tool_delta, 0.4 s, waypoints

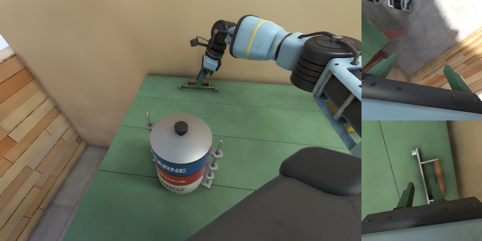R 79 389 594, -34 94 4, 13 0 99, 37. L -419 150 -101, 0 100 0, -87 0 -49, 110. Base. Head -29 47. Camera 438, 0 74 68, 100 0 0

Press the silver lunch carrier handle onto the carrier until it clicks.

R489494531500500500500 L500500500 B500500500 E500500
